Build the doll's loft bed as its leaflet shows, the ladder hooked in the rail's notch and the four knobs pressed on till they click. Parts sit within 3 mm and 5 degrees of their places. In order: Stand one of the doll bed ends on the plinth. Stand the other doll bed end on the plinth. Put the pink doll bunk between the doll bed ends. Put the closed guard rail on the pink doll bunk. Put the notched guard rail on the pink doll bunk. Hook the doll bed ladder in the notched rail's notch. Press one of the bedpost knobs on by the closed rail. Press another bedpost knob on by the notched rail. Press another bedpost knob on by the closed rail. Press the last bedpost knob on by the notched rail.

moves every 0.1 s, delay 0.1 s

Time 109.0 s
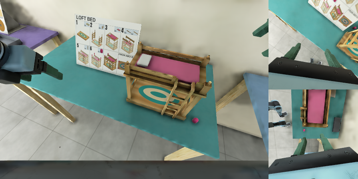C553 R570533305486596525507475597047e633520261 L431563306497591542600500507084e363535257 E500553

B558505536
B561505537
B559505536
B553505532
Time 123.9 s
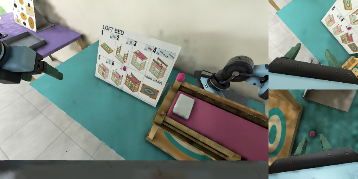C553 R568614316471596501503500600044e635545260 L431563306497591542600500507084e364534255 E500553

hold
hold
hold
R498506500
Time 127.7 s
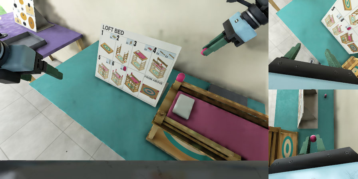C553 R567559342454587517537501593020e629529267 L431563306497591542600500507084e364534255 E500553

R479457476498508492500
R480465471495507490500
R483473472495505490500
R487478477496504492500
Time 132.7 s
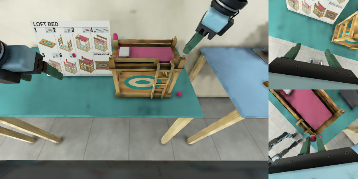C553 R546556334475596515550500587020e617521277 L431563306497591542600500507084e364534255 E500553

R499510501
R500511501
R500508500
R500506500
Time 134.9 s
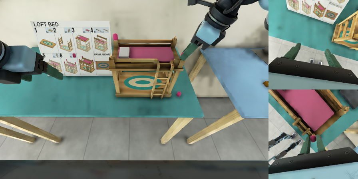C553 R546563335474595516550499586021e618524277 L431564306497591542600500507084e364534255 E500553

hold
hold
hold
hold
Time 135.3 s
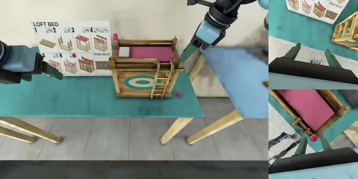C553 R546563335475596516550499586044e618524277 L431563306497591542600500507084e364534255 E500553

R501492499
R503483498
R506475496500501500500
R510472494500502501500
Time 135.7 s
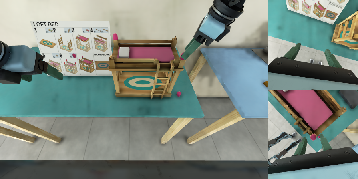C553 R547557334475596516551499586044e618521276 L431563306497591542600500507084e364534255 E500553

R520474488500504503500
R530478482499506504500
R540480477499508505500
R543484475499510505500e529504463
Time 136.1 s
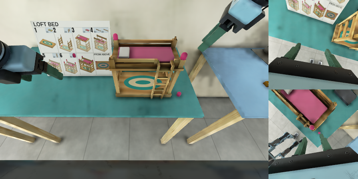C553 R557548328472594517556502583044e624520270 L431563306497591542600500507084e364534255 E500553

R538505479499512505500e528510462
R528527488499513503500
R513546499499511501500
R500556507499509499500
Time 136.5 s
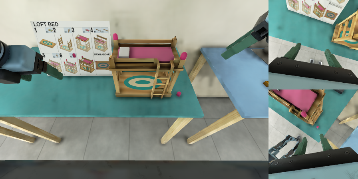C553 R571553321470593522570506571044e636525255 L431563306497591542600500507084e364534255 E500553

R493560511499508498500
R491560512500507498500
R491560511500507498500e495513512
R491560511501507498500e493511514
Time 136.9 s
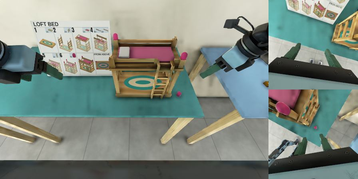C553 R568579325475594524578505563044e636533257 L431563306497591542600500507084e364534255 E500553

R491558512501507497500
R492556511500507498503
R493548510500506499500
R495540507500505499500
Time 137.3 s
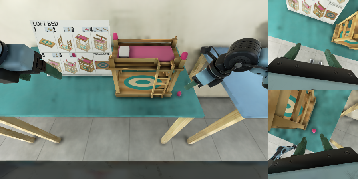C553 R565602330481595526584502554047e633538263 L431562306497591542600500507084e365534255 E500553

R496527505501504499500
R497517504501502499500
R499510502500501499500
R499506501
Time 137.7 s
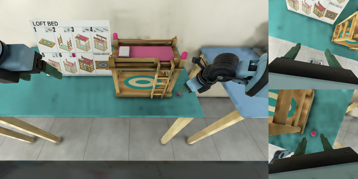C553 R563613332484595528586500550047e629543268 L431563306497591542600500507084e364534255 E500553

hold
hold
hold
R500506502
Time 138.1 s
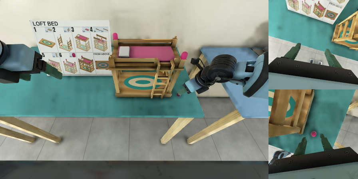C553 R563614332484595527587500550047e629544268 L431563306497591542600500507084e364534255 E500553

R500513504501501499500
R499518505
R498518505e493506507
R498516505e494503506
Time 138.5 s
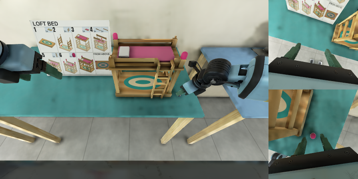C553 R563620333485595528587499549047e628546270 L431563306497591542600500507084e364534255 E500553

R498511504
R499508502
R499504501
hold
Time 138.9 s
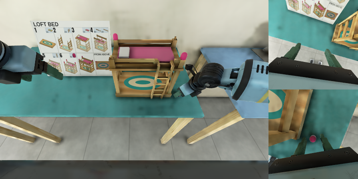C553 R562625335485595528587499549047e626548272 L431563306497591542600500507084e364534255 E500553

hold
hold
R500500500499500500460
R500500500499499501460
R500500501500499501460
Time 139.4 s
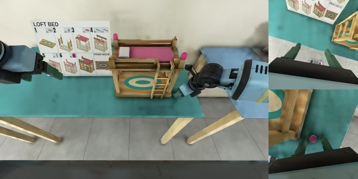C553 R562625335484595528587500550031e626548272 L431563306497591542600500507084e364534255 E500553

R500500500500500500469
R500500500
hold
hold
hold
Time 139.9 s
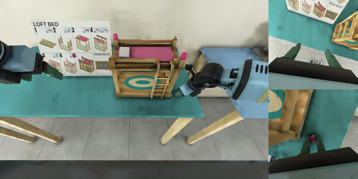C553 R562625335484595528587500550020e626548272 L431563306497591542600500507084e364534255 E500553

R500492500
R500483499
R502472498
R504465495499500501500
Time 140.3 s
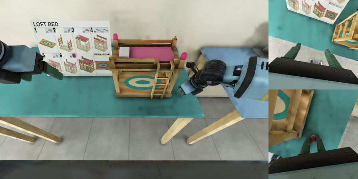C553 R562621335484595528587500550020e626547271 L431563306497591542600500507084e364534255 E500553

R506454493499500502500
R508447491499500502500e512478485
R509441490499499503500e511478484
R509439490498499503500e510480484
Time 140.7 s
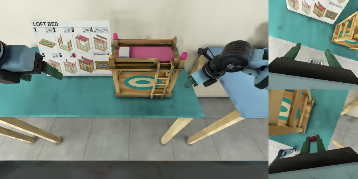C553 R566596331481594527586503550020e632537264 L431563306497591542600500507084e364534255 E500553

R508437492498500503500e507481487
R506438495e503481492
R501440504499500501500e495480503
R494443516e486478515
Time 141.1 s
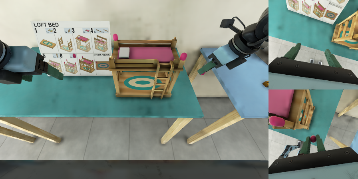C553 R568570330478594525586507550020e633529261 L431564306497591542600500507084e364535255 E500553

R485452531e475478528
R477464544501500499500e465477536
R472479551502500497500
R470487554502500497500
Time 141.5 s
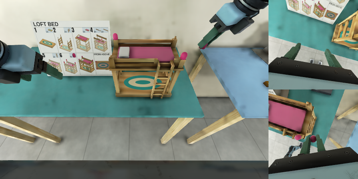C553 R559554346479595525586506550020e619520275 L431563306497591542600500507084e364534255 E500553

R470492552502501497500
R473494548502501497500
R479500539502500497500
R485506528502500498500
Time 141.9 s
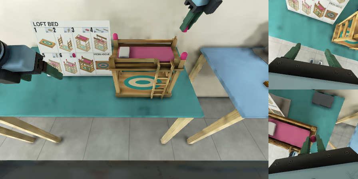C553 R549551364483595526586502550020e603517286 L431563306497591542600500507084e364534255 E500553

R493511515
R499514505
R501512501
R500507501
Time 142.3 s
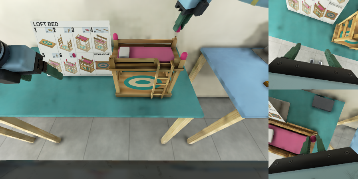C553 R546556370484595528587500550020e595519291 L431563306497591542600500507084e364534255 E500553

hold
R500501500
hold
hold
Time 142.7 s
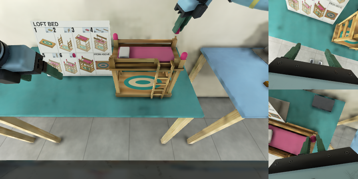C553 R546556370484595528587500550020e595520291 L431563306497591542600500507084e364534255 E500553

R501505500
R501510499501501499500
R501511499
R501509500500500500500
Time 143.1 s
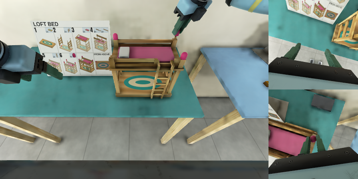C553 R546560370485595529587499549020e596521290 L431563306497591542600500507084e364534255 E500553

R500506500
R500504500
R500503500
hold
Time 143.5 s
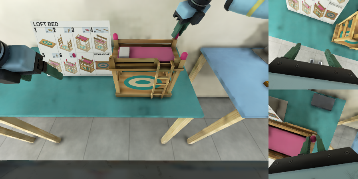C553 R546562370485595528587499550020e597522291 L431563306497591542600500507084e364534255 E500553

hold
R500504500
R500507500
R500509500
R500508500
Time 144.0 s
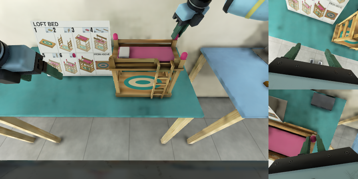C553 R546563370484595529587499550020e597523291 L431563306497591542600500507084e364534255 E500553

R500510501
hold
R501510500498500499500
R501510500
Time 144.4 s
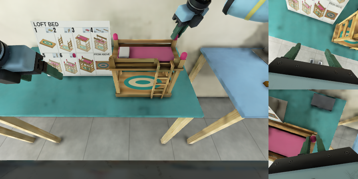C553 R546563370484594529587499550020e597523291 L431563306497591542600500507084e364534255 E500553

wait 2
R500505500
R500501500498500499514
R500500500
R500499500500500500500
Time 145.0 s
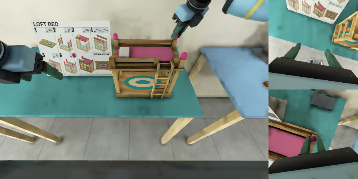C553 R546563370485595528587499550022e597523291 L431563306497591542600500507084e364534255 E500553

hold
R500498500
R499493501
R499486503
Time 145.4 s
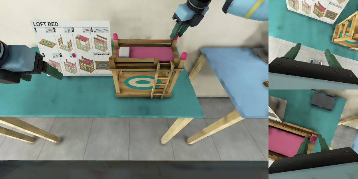C553 R546563370485595528587499550034e597523291 L431563306497591542600500507084e364534255 E500553

R499484503501500500500
R499487502
R499491501
R499495501
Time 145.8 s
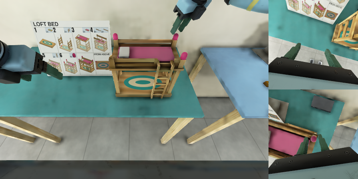C553 R546557371485594529587499550034e594520291 L431563306497591542600500507084e364534255 E500553

hold
hold
R500500500500500500466
hold
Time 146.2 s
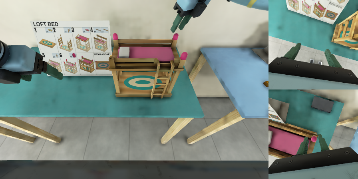C553 R545556371485595529587499550034e594520291 L431563306497591542600500507084e364534255 E500553

hold
hold
hold
hold
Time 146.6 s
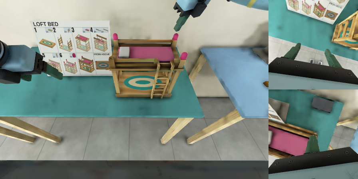C553 R545556371485595529587499550000e594520291 L431563306497591542600500507084e364534255 E500553

hold
R500504499
R500509499
R501511500
R501510500
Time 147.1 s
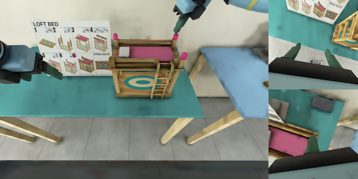C553 R545558371485595529587499550000e595520291 L431563306497591542600500507084e364534255 E500553

R501509500
R501510500
R501510501499500500500
hold
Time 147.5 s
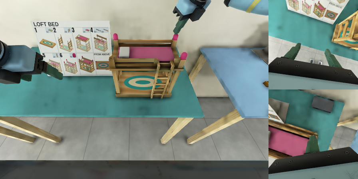C553 R545558371484594530587499550000e596521291 L431563306497591542600500507084e364534255 E500553

hold
R500497500e498495499 L498495503500502500496
R501485498500500499510e499489497 L494488505501504499486
R504477488502499499507e510486491 L490479507502506499500
